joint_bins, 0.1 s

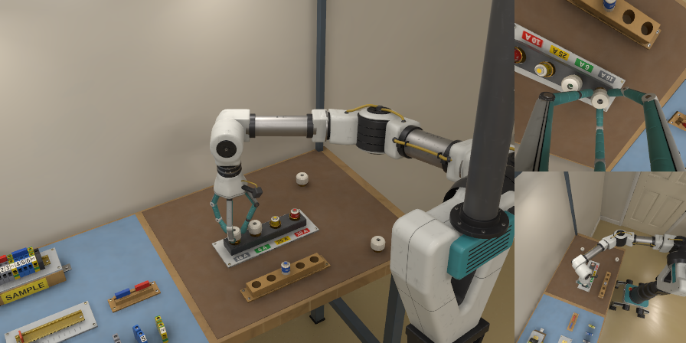R joints 83 4 -80 61 -104 92 154, 597 117 62, 1 1 -100, 15 99 1, 34, tips 0 -23 198, 19 12 199, -22 11 199. Torso joints 324. Base. Camera -414 663 1090, 69 -43 -59, -56 -83 -5

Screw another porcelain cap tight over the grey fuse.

129 127 126 126 130 128 82 52 128 128 128 128 128 128 127 128 128 128 128 128 128
